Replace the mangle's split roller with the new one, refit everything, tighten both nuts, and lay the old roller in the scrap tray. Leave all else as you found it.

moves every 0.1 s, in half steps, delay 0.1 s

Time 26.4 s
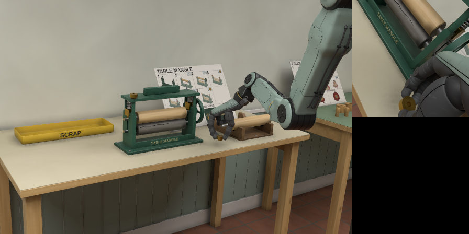C516 R551628644501600500411501546019t520536647i531574649m508575650r487552568e596578550

hold
R501500501
hold
hold
R500500500
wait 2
R497508500
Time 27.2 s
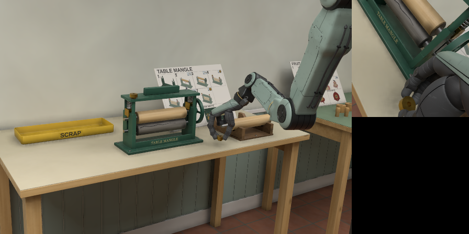C516 R551629644501600500411501547019t520536647i531574649m508575650r487552568e596578550

R497518500
R497522500
R497520500t501511497i498494498m500494497
R497514500t500504499i499498499m500498499
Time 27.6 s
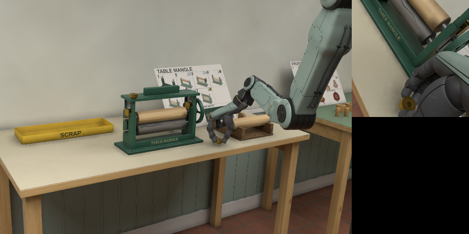C516 R551633644502600500411501546019t520536647i531574649m508575650r487552568e596578550

R500510500t500499500i500501500m500501500
hold
Rt500499500i500501500m500501500
Ri500501500m500501500
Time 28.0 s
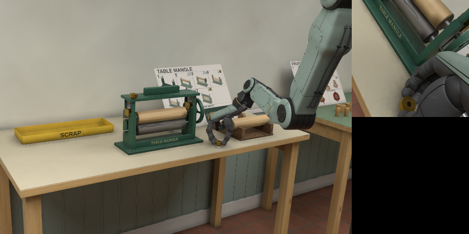C516 R551634644501600500411501547024t520534648i531577649m508577650r487552568e596578550

Rt500497500i500503500m500503500
Rt500492500i500509500m500510500r500498503
Rt500490501i500511500m500512500r500497507
Rt500493501i499508500m500508500r500497508
Rt500498501m500502500r500498508
R499494499t500501500i499499500m500498500r500499506
